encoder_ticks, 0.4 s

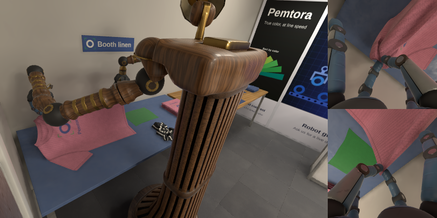R joints 26 94 -106 89 90 -72 67, 751 -66 1083, 7 0 -100, 100 -7 7, 0, tips 0 -10 179, 116 0 177, 1 10 179, -116 0 177. L joints 56 62 -65 76 55 -100 95, 767 524 1053, 6 0 -100, -7 -100 0, 0, tips 0 8 178, 123 0 175, 0 -11 179, -116 0 177. Torso joints 485. Base. Camera -415 738 1703, 56 -69 -47, -72 -68 14
2341,3112,843,3058,3073,1227,2809,0,0,-10,179,116,0,177,1,10,179,-116,0,177,2686,2748,1304,2910,2672,913,3129,0,0,8,178,123,0,175,0,-11,179,-116,0,177,485,0,0,2048

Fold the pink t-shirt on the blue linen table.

2340,3107,841,3056,3068,1229,2809,0,0,23,154,116,0,177,0,-36,140,-116,0,177,2685,2745,1304,2907,2668,915,3126,0,0,-23,155,129,0,170,0,32,141,-116,0,177,524,0,0,2048
